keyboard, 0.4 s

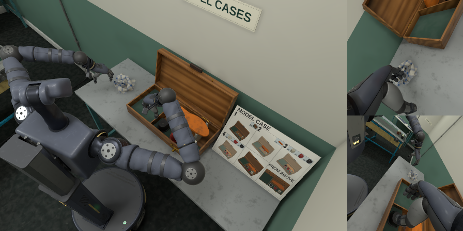R -106 864 644, 0 100 0, -68 0 74, 55, tips 15 11 125, 21 82 126, 4 81 126, -12 83 122, -27 79 110. L -435 979 978, -20 98 8, -90 -16 -40, 77, tips 16 -2 125, 21 -92 126, 4 -94 125, -13 -93 122, -28 -87 109. Base. Camera 1122, 0 81 59, 100 0 0

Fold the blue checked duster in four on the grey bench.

R> a33 f28 w85 e6 x24 thumb 0 9 0 index 0 -8 0 middle 0 -8 0 ring 0 -9 0 little 0 -7 0 L> d3 f12 w38 x32 thumb 0 -14 0 index 0 16 0 middle 0 16 0 ring 0 16 0 little 0 14 0
